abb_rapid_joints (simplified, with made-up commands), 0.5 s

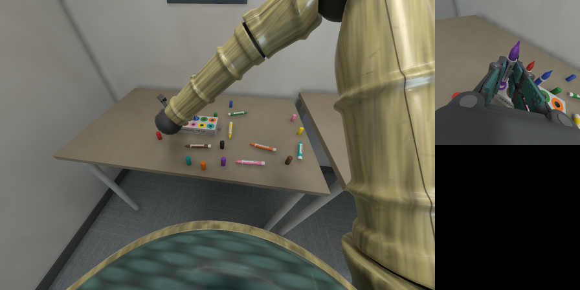R joints 132 -6 57 114 -140 -59 128, 682 304 134, 85 35 -40, 38 -93 0, 17. Torso joints 449. Base. Camera 130 12 518, 68 10 -72, 14 -99 0
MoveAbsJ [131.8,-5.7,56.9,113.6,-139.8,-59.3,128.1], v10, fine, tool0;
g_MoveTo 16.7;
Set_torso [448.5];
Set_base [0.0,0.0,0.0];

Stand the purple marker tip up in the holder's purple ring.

MoveAbsJ [130.2,-6.6,56.1,111.9,-141.4,-59.7,128.4], v40, fine, tool0;
g_MoveTo 0.0;
Set_base [0.1,0.0,0.0];
